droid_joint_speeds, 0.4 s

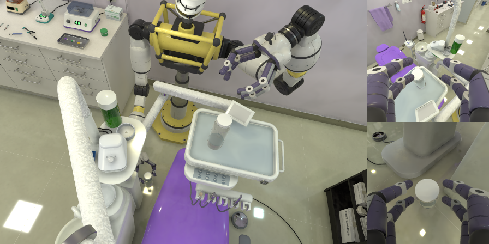R joints 13 -4 -4 58 42 -41 23, 766 -98 197, 51 52 -69, 71 -70 0, 89, tips 29 -58 234, 29 57 234, -29 58 234, -29 -58 234. L joints 110 38 -38 78 -86 101 -88, 735 316 1507, 56 -58 -59, -73 -68 -2, 89, tips 29 58 234, 29 -57 234, -29 -57 234, -29 58 234. Torso joints 491. Camera 1407 196 2167, -55 -5 -84, -22 97 9

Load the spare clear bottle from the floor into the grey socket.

[-0.05, 0.02, 0.06, -0.08, 0.57, 0.12, -0.54, 0.55, 0.000, 0.000, 0.000, 0.000, 0.000, 0.000, 0.000, 0.000, 0.000, 0.000, 0.000, 0.000, 0.00, 0.00, 0.00, 0.00, 0.00, 0.00, 0.00, 0.56, 0.000, 0.000, 0.000, 0.000, 0.000, 0.000, 0.000, 0.000, 0.000, 0.000, 0.000, 0.000, 0.000]
